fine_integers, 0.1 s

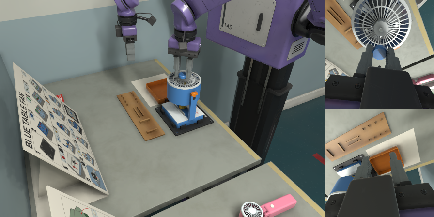R 410 -285 206, 0 -1 -100, -46 -89 1, 40. L 361 -41 217, 1 0 -100, -54 84 0, 29. Base. Camera 904 519 668, -50 -61 -61, -78 63 0
40961,-28531,20641,30481,-7361,-9,4017,36067,-4120,21672,-8773,30098,19,2885,0,0,0

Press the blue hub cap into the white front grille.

40997,-28511,20620,30485,-7362,-3,4017,33599,-6238,21061,-8789,30149,-10,1920,0,-1,1
